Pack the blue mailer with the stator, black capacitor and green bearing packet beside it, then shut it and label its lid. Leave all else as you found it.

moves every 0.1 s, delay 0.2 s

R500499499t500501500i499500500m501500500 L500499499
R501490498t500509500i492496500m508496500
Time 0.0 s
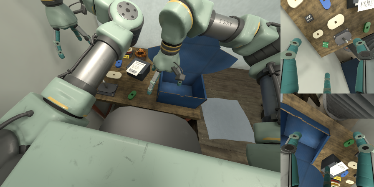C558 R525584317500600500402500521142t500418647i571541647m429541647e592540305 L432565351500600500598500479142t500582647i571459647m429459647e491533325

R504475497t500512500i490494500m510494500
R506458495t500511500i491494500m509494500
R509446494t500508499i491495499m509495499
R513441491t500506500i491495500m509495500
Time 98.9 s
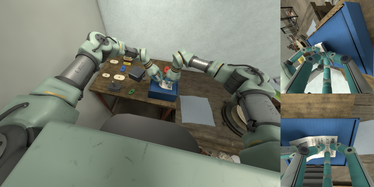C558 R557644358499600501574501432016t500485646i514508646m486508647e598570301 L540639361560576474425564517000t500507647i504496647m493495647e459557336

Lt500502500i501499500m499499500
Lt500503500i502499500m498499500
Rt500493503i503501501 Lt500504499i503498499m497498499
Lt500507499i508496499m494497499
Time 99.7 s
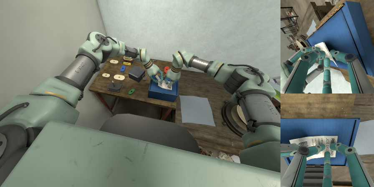C558 R557644358499600500574501432016t500485646i514508646m486508647e598570301 L540639361560576474425564517019t500519647i514491646m485491646e459558336

Lt500501499
L495499501
Rt500491504 L494499501t500498500
Ri504502502 L494500501
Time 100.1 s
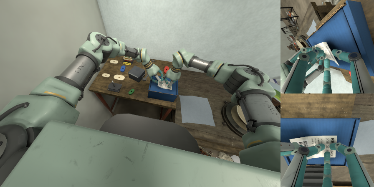C558 R557644358499600501574501432016t500484646i514508646m486508647e598570301 L540639361560576474425565517023t500522646i516491647m484490646e459558336

Rt500490504 L494499501t500497500
L493499501
L493499501t500498500
Rt500490503i504503502 L492498501
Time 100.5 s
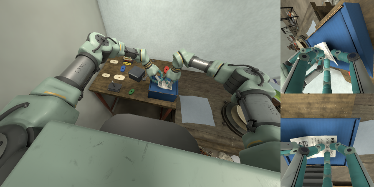C558 R557644358499600501574501432016t500484646i514508646m486508647e598570301 L539640361560576474425565516022t500519646i516491647m484490646e458558337

L491498502t500499500
Rt500489503 L490497502
L488497502
Ri504504502 L483495502
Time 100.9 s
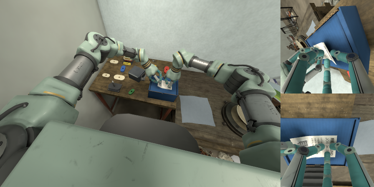C558 R557644358499600500574501432017t500484646i514507646m486508647e598570301 L537640362560576474425564516021t500518646i516491647m484490646e457558337

Rt500490504 L473488505e478496502
L464479507e468489501
R500506498 L461472508e466483500
Ri505505503 L462471507e468483499
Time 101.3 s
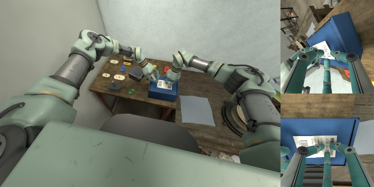C558 R557644358499600500574501432017t500483646i514507646m486508647e598570301 L530637363560576474425564516021t500518646i516491647m484490646e452556337

L472477505e479486498
L484486503
hold
L500500499
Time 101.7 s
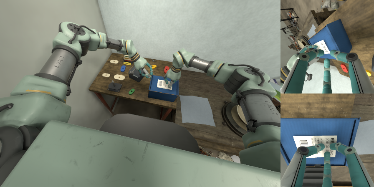C558 R558644358499600500574501432017t500483646i514508646m486508647e598570301 L518628366560576474425565517021t500518646i516491647m484490646e440549337

hold
hold
Ri505505503
Rt500491504
L500500500
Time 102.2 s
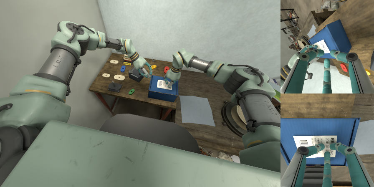C558 R557644358499600501574501432017t500483646i514508646m486508647e598570301 L518628366560576474425564516021t500518646i516491647m484490646e440549337

hold
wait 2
R497506498 L490495503t500505500i504498500m496498500
R494506499 L479491507t500513500i511494500m489494500
R488506500 L469487511t500521500i518490500m482490500
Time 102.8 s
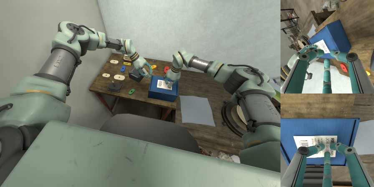C558 R557644358499600501574501432017t500484646i514508646m486508647e598570301 L518628367560576474425564516021t500518646i516491647m484490646e440549337

R484506501 L466487511t500522500i520488500m480489500
R480506501t500491503 L467487511e481502496
R479507501 L471489510t500508500e485504497
R479508501i500496501 L481493507
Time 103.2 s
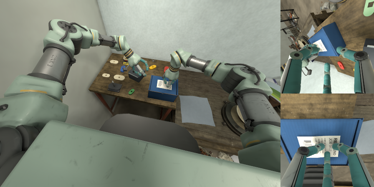C558 R553644359500600501573500432022t500483647i518516648m486508647e594570303 L506624371560576474425564517067t500542647i536479647m464479647e432547336

R479508501t500493502i499495500
R479508501t500494502i498493500
R479508501t500497501i498489499 L500499499
R477508501t500502499i496485497m501499499 L500499499
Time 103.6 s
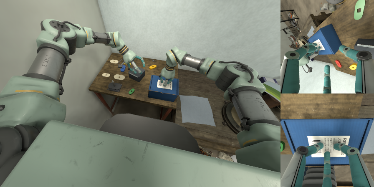C558 R548643360501600501573500432028t500479648i519520649m486508647e591569305 L501621373560576474425564516074t500545647i539477647m461478646e429547335

R477509501t500510496i488480494m507496497
R479509501t500511496
R484507500
hold
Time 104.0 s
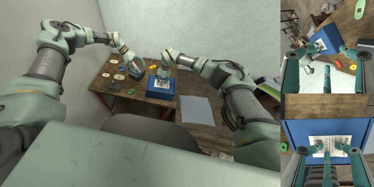C558 R542643362502600500573499432019t500485646i518518647m490506645e584569308 L501621373560576474425564516074t500545647i539477647m461478646e429547335

Rt500501500i496494499m502499499
R499502496500500501500i497496499m503499498
Rt500498501i499498500m501499499
Rt500496502i501501501m498501501
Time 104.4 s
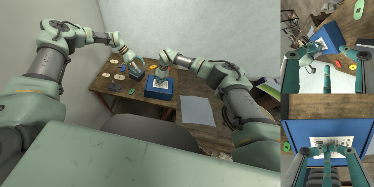C558 R539644362500600500573500432002t500491643i509505643m493504643e582570307 L501621372560576474425564516074t500545647i539477647m461478646e429546334

Rt500495503i503502502m497502502
Rt500494503i504503502m496502502
Rm496502502
Rt500494503i504503502m496502502 L501499498
Ri504503502m496502502
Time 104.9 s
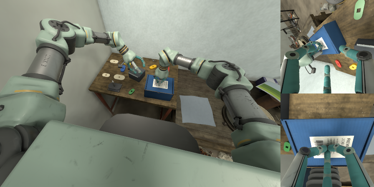C558 R539644361500600501573500432004t500491643i510505643m492505644e583570307 L501621372560576474425564516074t500545647i539477647m461478646e429546334

L501499498
Rt500494503m496502502
R501503498
Ri504503503
R501496498t500491503i507504503m493504502
R502483497t500476505i519511504m480511504
R507471494t500465504i532519503m468518503
R516462489t500466500i532519500m468519500
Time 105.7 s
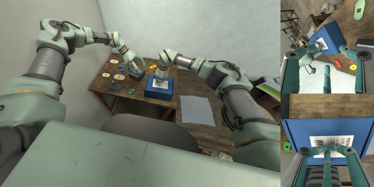C558 R539643361500600500574500432015t500485645i514508645m487508646e583569308 L501621372560576474425564516074t500545647i539477647m461478646e429546335

R528463480t500475499
R540468472t500487498m488507498
R549473467
R552476465e552487471
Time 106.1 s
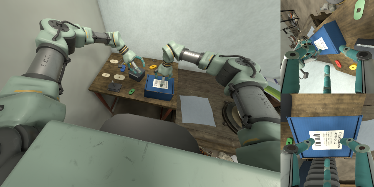C558 R545631357500600500574500432090t500447647i546527647m454527647e595561303 L501621372560576474425565516074t500545647i539477647m461478646e429546334

R549479468e545491471
R541482472
R528487480
R514493489
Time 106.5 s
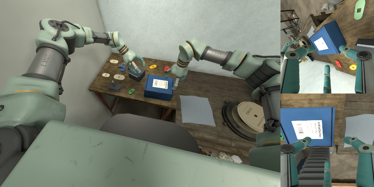C558 R560624347500600501573501432096t500444646i549528646m452528647e609557295 L501621372560576474425564516074t500545647i539477647m461478646e429546334

hold
hold
hold
L500498498
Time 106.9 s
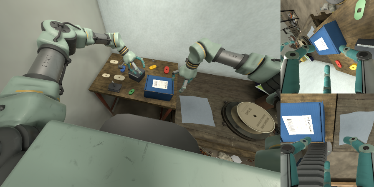C558 R568622342500600500573500432096t500444646i549528646m452528647e616557290 L501622372560576474425564516074t500545647i539477647m461478646e429547335

R493500502t500509500i492496500m507496500
R480504510t500513500i489494500m511494500
R466507518500499500500t500512500i489494500
R457510523t500511500i490494500m510494500
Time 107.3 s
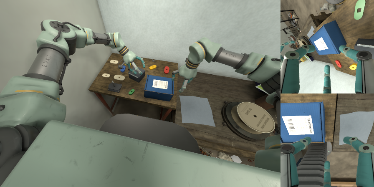C558 R566622342500600500573500432089t500448647i546527646m454526647e614557292 L501622372560576474425564516074t500545647i539477647m461478646e429547334

R453510525t500511500i490494500m510494500
R452511526t500512500i490494500m510494500
R453511525t500512500i490494500m510494500
R454512524501499500500t500512500i490494500m510494500
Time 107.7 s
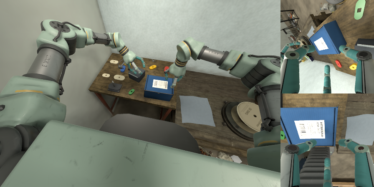C558 R552626351500600499574500433060t500463647i533520647m466519647e599559302 L501622372560576474425564516074t500545647i539477647m461478646e429547334

R460514521t500512500i490494500m510494500
R469518516t500505500i490494500m510494500
R480522509t500505500i496497500m505497500
R489525504i496497500m504498500
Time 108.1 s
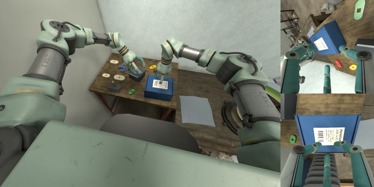C558 R536631360500600500575500433033t500478647i522513647m478513647e582563309 L501622372560576474425564516074t500545647i539477647m461478646e429547334

R495524501t500505499i497498498m504498498
R498522499t500501500i498499500m502499500
R500517498
R501514498
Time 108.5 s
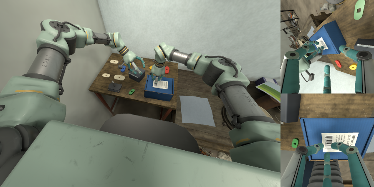C558 R532641362500600500575500433022t500482646i517509646m483510646e577569309 L501622372560576474425564516074t500545647i539477647m461478646e429547334

R501509499
hold
R501505498
hold
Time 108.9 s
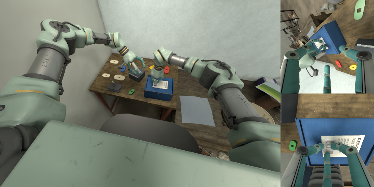C558 R532644363500600500575500433021t500482646i516510646m484510647e576571309 L501622372560576474425564516074t500545647i539477647m461478646e429547334

Rt500498501
Ri501499501
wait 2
R502492497t500488501i510503501m491505500
R504479496t500476501i519509501m482510499
R511466492t500467499i527514500m477513499
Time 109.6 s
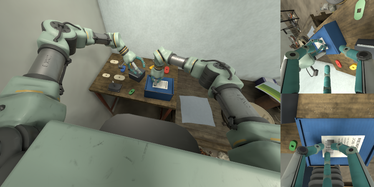C558 R532644363500600501575500433021t500482646i516510646m484510647e576571310 L501622372560576474425564516074t500545647i539477647m461478646e430547335

R521461485t500473499i524515499m476514500e529481496
R535465475t500483499i518511499m481511500
R546471469
R552474466i504503500
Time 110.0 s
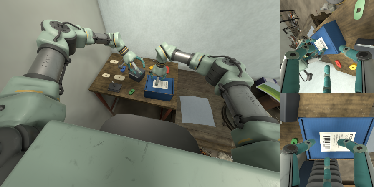C558 R535636360500600500575500433075t500451646i539521647m463521646e582565308 L501622372560576474425565516074t500545647i539477647m461478646e429547334

R551477467m498501500
R545480471
R536484477
R521490485
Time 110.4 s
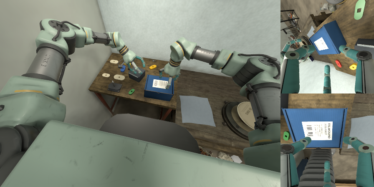C558 R553625348500600501575501433096t500444646i548528646m451528646e606557298 L501622372560576474425564516074t500545647i539477647m461478646e429547334

R509495492
hold
hold
hold
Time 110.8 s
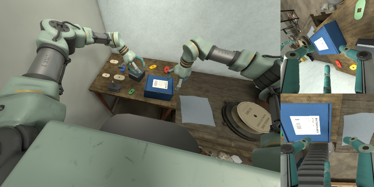C558 R561622344500600501575501433096t500444646i548528646m451528646e611556294 L501622372560576474425564516074t500545647i539477647m461478646e429547334

hold
hold
hold
hold
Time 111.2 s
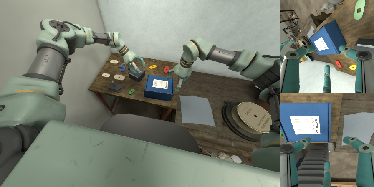C558 R561622344500600500575500433096t500444646i548528646m451528646e611556294 L501622372560576474425564516074t500545647i539477647m461478646e429547334

hold
hold
hold
hold
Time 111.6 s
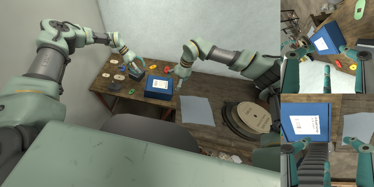C558 R561622344500600500575500433096t500444646i548528646m451528646e611556294 L501622372560576474425564516074t500545647i539477647m461478646e429547334

hold
hold
hold
hold
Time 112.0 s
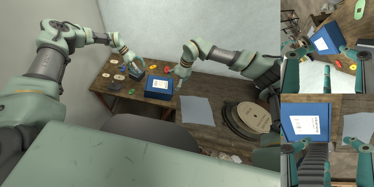C558 R561622344500600500575500433096t500444646i548528646m451528646e611556294 L501622372560576474425564516074t500545647i539477647m461478646e429547334

done
